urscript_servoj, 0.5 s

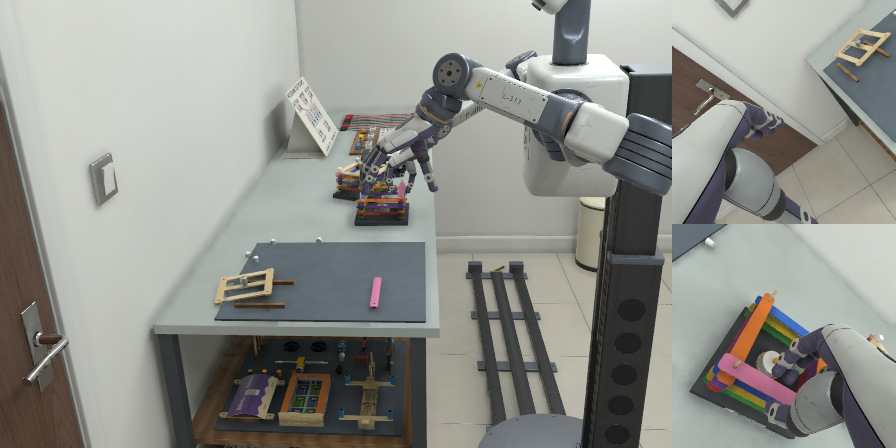R joints 62 87 -88 119 45 -40 51, 464 -394 93, 1 -1 -100, 100 4 1, 25, tips 15 27 125, 24 67 126, 7 67 125, -10 41 66, -21 39 60. L joints 66 106 -40 133 94 -73 33, 374 388 368, 0 0 -100, -100 0 0, 96, tips 15 12 123, 21 -106 124, 4 -106 125, -13 -107 122, -28 -104 102. Torso joints 747. Base. Camera 236 1556 761, 20 -91 -37, -98 -20 -6
servoj([1.0901, 1.5168, -1.5400, 2.0716, 0.7795, -0.6973, 0.8955]) # right
rq_move(189) # right
set_thumb([0.015, 0.027, 0.125]) # right
set_index([0.024, 0.067, 0.126]) # right
set_middle([0.007, 0.067, 0.125]) # right
set_ring([-0.010, 0.041, 0.066]) # right
set_little([-0.021, 0.039, 0.060]) # right
servoj([1.1598, 1.8497, -0.7048, 2.3238, 1.6337, -1.2803, 0.5836]) # left
rq_move(0) # left
set_thumb([0.015, 0.012, 0.123]) # left
set_index([0.021, -0.106, 0.124]) # left
set_middle([0.004, -0.106, 0.125]) # left
set_ring([-0.013, -0.107, 0.122]) # left
set_little([-0.028, -0.104, 0.102]) # left
set_torso([0.747])
set_base([0.000, 0.000, 0.0000])

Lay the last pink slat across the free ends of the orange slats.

servoj([1.1551, 1.5136, -1.4536, 2.1794, 0.8673, -0.8661, 0.8885]) # right
set_index([0.024, 0.066, 0.126]) # right
set_middle([0.007, 0.066, 0.125]) # right
set_little([-0.021, 0.039, 0.059]) # right
servoj([1.1586, 1.8476, -0.7048, 2.3217, 1.6326, -1.2809, 0.5832]) # left
